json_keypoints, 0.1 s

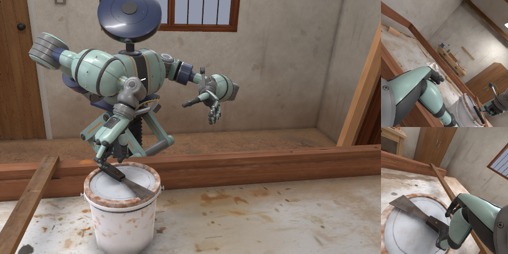R 499 -555 221, 7 -7 -100, -7 -100 6, 18, tips 17 23 108, 17 68 109, 6 44 63, -10 43 56. L 504 -142 261, -9 -98 -18, -99 8 7, 96, tips 15 12 123, 21 -106 124, 4 -107 125, -13 -107 122. Camera 1117 -1126 719, -50 76 -41, 83 56 4
{"right": {"points": [490.7, -547.6, 340.1, 500.1, -536.3, 219.5, 497.3, -574.5, 221.8], "thumb": [17.0, 22.8, 108.0], "index": [17.1, 68.1, 108.8], "middle": [6.4, 44.3, 63.4], "ring": [-9.9, 43.1, 56.1]}, "left": {"points": [515.1, -24.7, 282.9, 446.7, -137.6, 264.8, 562.1, -146.6, 256.8], "thumb": [15.1, 12.3, 123.0], "index": [21.1, -105.8, 124.2], "middle": [4.2, -106.6, 124.9], "ring": [-12.6, -106.9, 121.5]}}

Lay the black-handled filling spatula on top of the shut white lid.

{"right": {"points": [477.3, -545.0, 363.3, 493.2, -530.3, 242.7, 491.6, -579.6, 246.7], "thumb": [15.0, 14.8, 108.0], "index": [16.1, 78.1, 107.8], "middle": [6.4, 44.5, 68.9], "ring": [-9.9, 42.3, 60.6]}, "left": {"points": [514.8, -24.9, 283.1, 446.4, -137.9, 264.8, 561.8, -146.9, 256.9], "thumb": [15.0, 12.0, 123.1], "index": [21.4, -105.8, 124.0], "middle": [4.3, -106.5, 124.9]}}
